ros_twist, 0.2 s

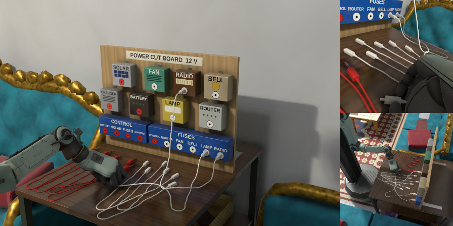R 558 -63 -1, 37 9 -93, 32 -95 3, 4, tips 23 40 129, 24 74 131, 8 52 90, -13 49 80. Base. Camera -471 -949 694, 81 50 -31, 52 -85 -1

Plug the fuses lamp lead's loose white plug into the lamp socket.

twist: {linear: {x: 0.000, y: 0.000, z: 0.000}, angular: {x: 0.00, y: 0.00, z: 0.00}}
gripper: {position: 0.000}
thumb: {thumb_x: 0.000, thumb_y: 0.020, thumb_z: 0.000}
index: {index_x: 0.005, index_y: -0.024, index_z: 0.001}
middle: {middle_x: 0.000, middle_y: 0.000, middle_z: 0.000}
ring: {ring_x: 0.000, ring_y: 0.000, ring_z: 0.000}
cmd_vel: {linear: {x: 0.000, y: 0.000}, angular: {z: 0.00}}
